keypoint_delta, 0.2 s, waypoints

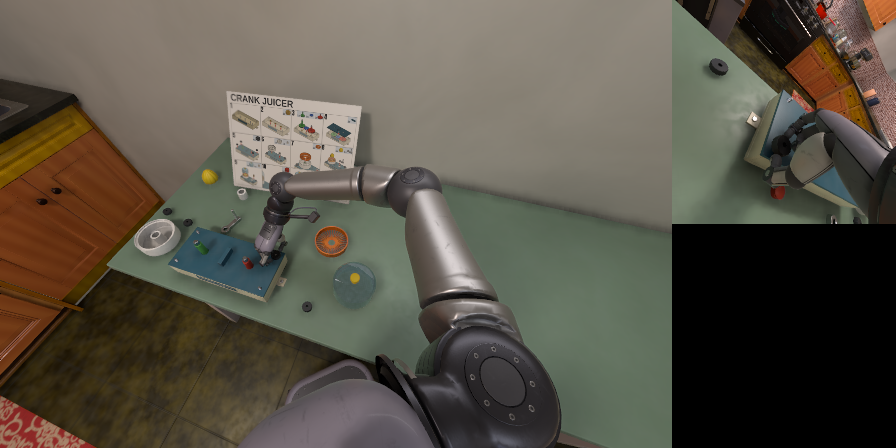R -163 585 303, 0 100 0, -55 0 -84, 17, tips 14 19 90, 14 60 92, 5 36 62, -8 34 55. Base. Head -22 55. Camera 635, 0 82 57, 100 0 0

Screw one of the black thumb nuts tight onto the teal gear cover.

R492500499498499496503499504t500500500i500499500m500500500r500500499 B500500500 E500500
